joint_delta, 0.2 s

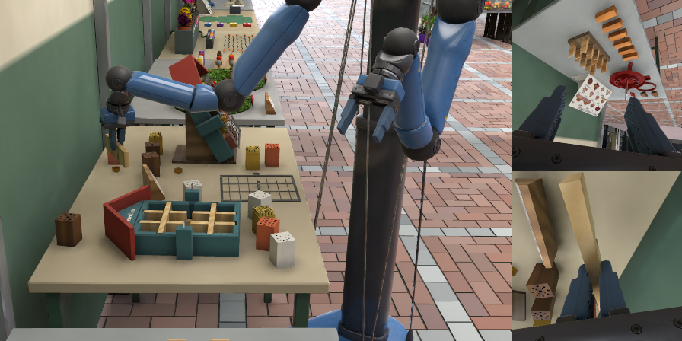R joints 55 29 77 -14 -100 65, 352 -693 168, -14 -22 -97, 84 -55 1, 13. L joints -10 18 135 0 -109 0, 555 132 406, 69 -12 -71, 17 99 0, 72. Torso joints 805. Base. Camera 1761 508 797, -83 -42 -36, -46 89 2

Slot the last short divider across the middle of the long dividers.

R467443611519477339487 L501500501501500500500 B500500500
